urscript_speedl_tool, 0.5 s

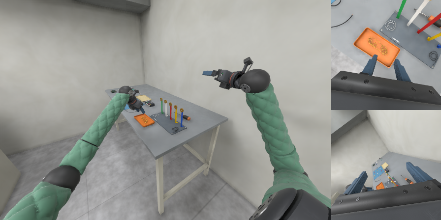R 253 100 606, -32 7 95, 89 36 27, 110. L -191 388 781, 28 85 45, 85 0 -52, 47. Camera 519, 0 44 90, 100 0 0

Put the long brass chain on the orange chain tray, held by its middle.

speedl(in_tool([0.000, -0.001, -0.001, 0.00, 0.00, 0.00]), a=5) # right
rq_move(0) # right
speedl(in_tool([0.006, -0.001, -0.072, 0.00, 0.00, -0.01]), a=5) # left
rq_move(138) # left
